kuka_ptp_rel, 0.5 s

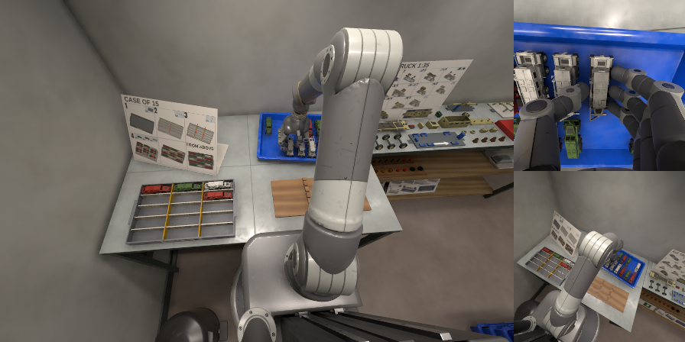R joints 10 36 3 101 -13 50 -103, 610 -63 53, 0 3 -100, 13 99 3, 29, tips 0 -27 176, 30 25 178, 0 25 178, -30 25 179. Torso joints 694. Base. Head -5 57. Camera 10 151 770, 54 -4 -84, -8 -100 0

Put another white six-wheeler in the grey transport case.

GRIP(8.4)
SET_thumb({thumb_x 0.0, thumb_y 11.1, thumb_z -3.4})
SET_index({index_x 0.0, index_y -6.4, index_z -1.5})
SET_middle({middle_x 0.0, middle_y -6.5, middle_z -1.5})
SET_ring({ring_x 0.0, ring_y -7.0, ring_z -1.5})
